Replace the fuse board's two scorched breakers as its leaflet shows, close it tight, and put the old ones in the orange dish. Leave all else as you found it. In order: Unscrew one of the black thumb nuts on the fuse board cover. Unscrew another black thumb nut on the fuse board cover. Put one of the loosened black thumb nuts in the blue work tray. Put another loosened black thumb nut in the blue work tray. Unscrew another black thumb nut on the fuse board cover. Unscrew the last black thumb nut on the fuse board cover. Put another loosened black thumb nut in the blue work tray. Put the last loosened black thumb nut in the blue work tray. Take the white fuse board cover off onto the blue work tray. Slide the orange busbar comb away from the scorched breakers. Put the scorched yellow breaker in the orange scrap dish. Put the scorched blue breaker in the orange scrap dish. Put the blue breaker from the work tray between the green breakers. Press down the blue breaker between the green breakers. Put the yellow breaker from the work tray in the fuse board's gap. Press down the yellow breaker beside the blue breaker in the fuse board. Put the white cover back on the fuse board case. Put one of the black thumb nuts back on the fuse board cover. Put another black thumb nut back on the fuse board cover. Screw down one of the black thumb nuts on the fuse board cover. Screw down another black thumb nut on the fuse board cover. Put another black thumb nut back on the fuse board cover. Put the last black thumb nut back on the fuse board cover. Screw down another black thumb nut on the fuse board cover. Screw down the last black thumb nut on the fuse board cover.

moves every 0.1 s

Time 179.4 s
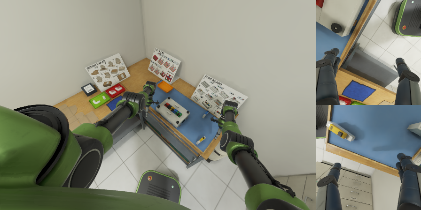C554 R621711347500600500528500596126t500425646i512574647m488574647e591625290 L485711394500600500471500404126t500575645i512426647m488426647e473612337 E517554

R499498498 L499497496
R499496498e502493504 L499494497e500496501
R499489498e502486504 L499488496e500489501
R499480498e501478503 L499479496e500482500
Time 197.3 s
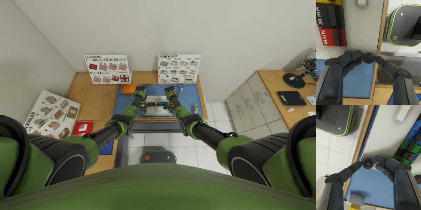C563 R535731356500600502463499593031t500475645i512523647m488524647e549639295 L474731355501600501489501401032t500525646i512476646m488476646e460639294 E500563

R500498498499576501500 L499498498500576501500
R499498498499576501500 L499499498500576501500
R499498498499576501500 L499499499500576502500
R499498498499576502500 L499499499500576502500
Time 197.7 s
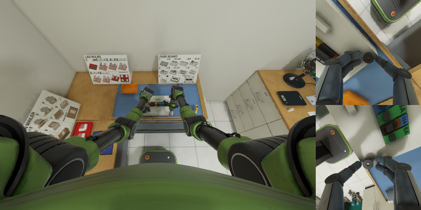C563 R535731356501600501542499591031t500475645i512523647m488524647e554641293 L474731355502600500421502439032t500525646i512476646m488476646e463642288 E500563

R499498499500577502500 L499498499501576502500
R499499499500577502500 L499498499501577501500
R499499498500577501500 L499498499501577501500
R499499498501576501500 L499499499501577501500
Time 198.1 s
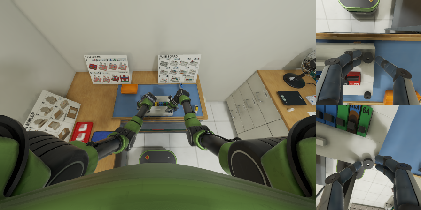C563 R535731356501600500595499532031t500475645i512523647m488524647e558647281 L474731355502600499401502516032t500525646i512476646m488476646e461647276 E500563

R499498499501576501500 L500499499501576501500
R499498500502576501500t500501500i500498500m500498500 L500499500502576500500t500498500i500501500m500501500
R499499500502574501500t500504500i500495500m500495500 L500499500502573500500t500495500i500504500m500505500
R499499501502570501500i500495500 L500500501502570499500t500495500
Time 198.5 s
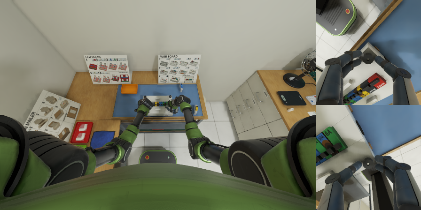C563 R535731356501600498588498453028t500477645i512522647m488522647e559651267 L474731355500600498444502583028t500523646i512477646m488477646e456651263 E500563

R499499501502559501500t500504500i500495500m500495500 L500500501502559499500t500495500i500504500m500505500
R499499502503540501500t500502500m500496500 L500499502503540499500t500496500i500504500m500504500
Rt500507498i500495498m500495498 Lt500498499i500501500m500501500
Rt500519492i500486494m500486494 Lt500490496i500506498m500506498
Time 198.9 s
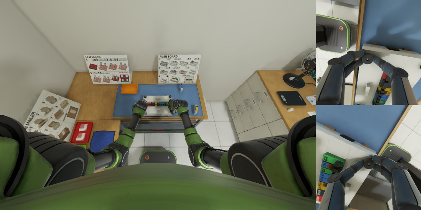C563 R535731357500600499554500416019t500481645i512517646m488517646e559652260 L474731356500600499492501600020t500519646i512481646m488482647e454652258 E500563

Rt500524488i500481492m500481492 Lt500485493i500510496m500511496
Rt500520490i500483493m500483493 Lt500491497i500506498m500508497
Rt500520490i500483493m500482493 Lt500491497i500506498m500509497
R500498499500493499500t500521490i500482493m500481492 L500498499500493500500t500487495i500509497m500512496
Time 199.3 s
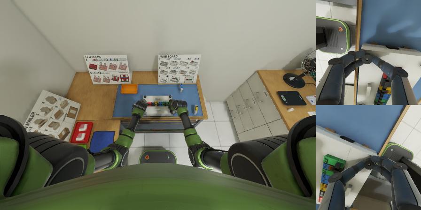C563 R535732357500600500552500414014t500484643i512515645m488516645e559652260 L474731356500600500494500600016t500516644i512483645m488483646e453652257 E500563

R500498498500476499500 L500498498500476500500
R500497498500458500500 L499498498500458500500t500486495i500510497m500513496
R500497498500442500500i500483493m500482493 L499498498500442500500m500512496
R500497498500432501500 L499498498500432501500t500485493i500510496m500513495
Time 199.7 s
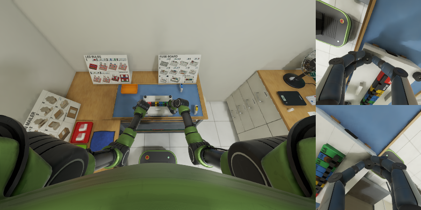C563 R535732356501600499577499437014t500484644i512514645m488515645e559651263 L474731355501600499461501592015t500516645i512485645m488484646e455652260 E500563

R500497498501426501500t500520491i500485494m500484494 L499498499501427501500t500486495i500508498m500511496
R500497498500424502500 L499498499501424502500t500486494i500508497
R500497498500423502500 L499497499501424502500t500485494i500509497m500512496
R500497498499423502500t500519492i500486494m500485494 L500497499500423502500i500510496m500512495
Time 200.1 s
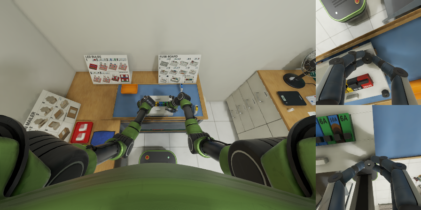C563 R535732356502600501599498510014t500483644i512514646m488515646e559649276 L474731355502600500407502537015t500516644i512484646m488484646e460649271 E500563

R501498498499423501500t500518492i500487494m500486494 L500497499499424501500t500486494
R501497498499423501500i500487495 L500497499499424501500t500486495i500509497
R501497498499423500500t500517493m500487495 L500497499499424501500
R501497498498423500500 L500497499499424501500
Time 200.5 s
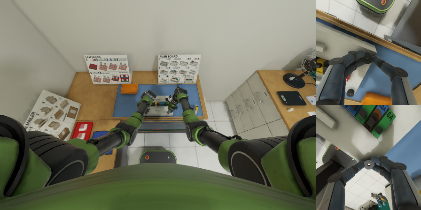C563 R535732356500600502560498580014t500483644i512514646m488515645e556643289 L474731355501600501409501458015t500516645i512484646m488484646e464644285 E500563

R501497499498423499500 L500497499498423500500t500486495m500510497
R501497499498424499500 L500497499498423500500
R501497499499424499500i500488495 L500497500499423499500t500487495i500508497
R501497499499423499500 L501498500499424499500t500488495m500509496
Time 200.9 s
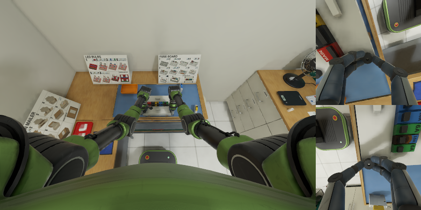C563 R535731356499600501484499599014t500483644i512514646m488515646e550639296 L474731355500600501468501405015t500516645i512484646m488485646e462639294 E500563

R502497500499423499500 L501498500499424499500t500489496i500507498m500508497
R501497500500423498500 L500498500499424499500t500490496i500506498m500507497
R501498500500423498500 L500498500500423499500
R501498500501423498500 L500498500500423499500t500489496
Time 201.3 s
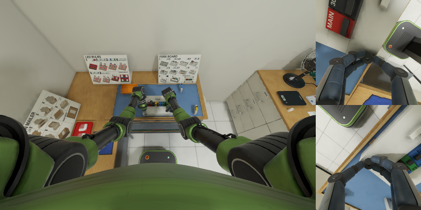C563 R535731356498600500417498556014t500483644i512514646m488515646e547642290 L474731355499600500547501412015t500517645i512485646m488485646e456642291 E500563

R501497500501423498500 L500498500500423499500t500487495i500506497m500507497
R501497500501424498500 L500498500500423498500i500507497m500508497
R500497501501424498500 L500498500501423498500t500486495
R500498500501424499500 L500498500501423498500t500485494i500508497m500509496
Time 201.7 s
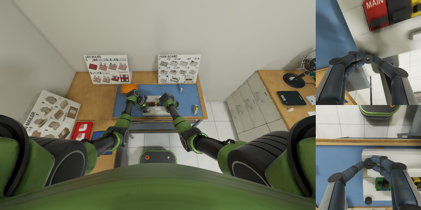C563 R535731356499600500403499477014t500483644i512514646m488515646e549648276 L474731355499600499596501473015t500517645i512485645m488485646e453647278 E500563

R499497500501424499500t500516494 L500498500501423499500
R499497500501424499500t500513495i500490496m500490496 L499498500501423499500t500488496i500506498m500507498
R499498500502427499500t500505499i500496499m500496499 L499498500502426499500t500496498i500502499m500503499
R499499500502431500500t500499500i500501500m500501500 L499498500502430500500t500501500i500499500m500499500
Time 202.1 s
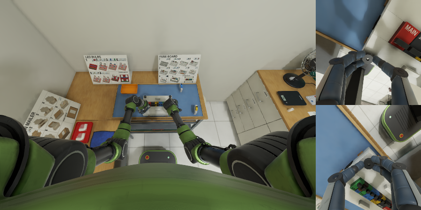C563 R535731356500600498450498414015t500483644i512515646m488515646e555651264 L474731355499600498586502552016t500518645i512485645m488485646e452651264 E500563

R499499500502445500500t500498500i500502500m500502500 L499499500503443499500t500502500i500498500m500498500
R500499501502465500500t500498500i500503500m500503500 L500499501503463499500t500502500i500496500m500496500
R500499501502482500500t500497500i500504500m500504500 Lt500503500i500495500m500495500
Rm500504500 Lt500504500i500495501m500494501
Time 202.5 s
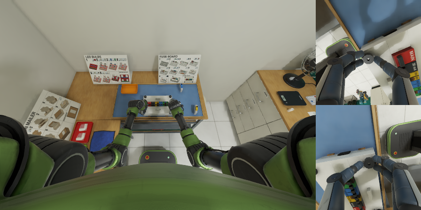C563 R535731357500600500495500400022t500479645i512519646m488518646e558652260 L474731356501600499551500586023t500521645i512481645m488481646e452652259 E500563

Rt500499499i500502499 Li500496501
Li500497501
Lm500498500
Rt500499500i500503500m500502500
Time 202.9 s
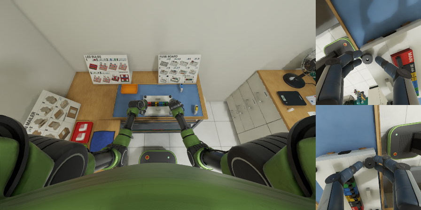C563 R535731357500600500497500400025t500478644i512520645m488521646e558652259 L474731356501600500549500587030t500525645i512477646m488477647e452652258 E500563

Rt500498501i500503501 Li500499500
R500499499500503500500t500497502m500502501 L500499499500503500500
R500499498500519500500i500502501 L500499499500519501500
R501499498500537500500m500501500 L500498498500537501500
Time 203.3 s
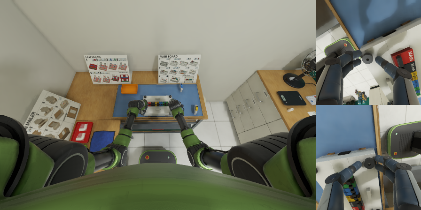C563 R535731357500600500492500400031t500475645i512523646m488523647e558652260 L474731356500600500553500585031t500525645i512476646m488476646e452652258 E500563

R501499498500554500500 L500498498500554500500
R501498499500566500500 L501499498500566499500
R501498500501572499500 L501499500500572499500
R501498501501575499500 L501498500500575498500
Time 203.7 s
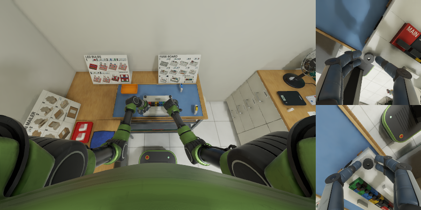C563 R535731356499600499436498424031t500475646i512524647m488523646e554651266 L474731355498600500593502537031t500525645i512476646m488476646e452651266 E500563

R501498501501576498500 L501498500500576498500
R501498500500576499500 L501498499499576498500
R501498498499576499500 L501498498499576499500
R501498498499576499500 L500498498498576500500
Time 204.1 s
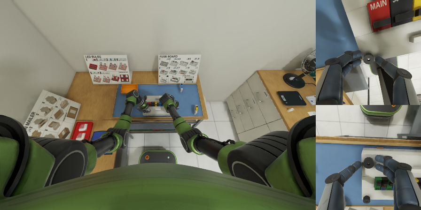C563 R536731357499600501400499494031t500475646i512524647m488523646e549647279 L474731355499600501591501458031t500525645i512476646m488476646e453647280 E500563

R501498497498577499500 L500498498498577500500
R501498497498577500500 L500498498498577500500
R500498497498577500500 L500498498498576501500
R500498497498576501500 L500498497498576501500
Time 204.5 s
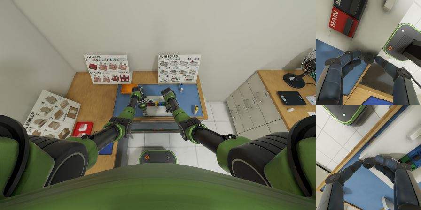C563 R536731356500600502428499569031t500475646i512524647m488523646e547641291 L474731355500600501532501405031t500525645i512476646m488476646e457641292 E500563

R500498498498576501500 L500498497499576501500
R500498497499576501500 L499498498499576501500
R500498498499576501500 L499498498499576501500
R500498498499577501500 L499499498499576502500
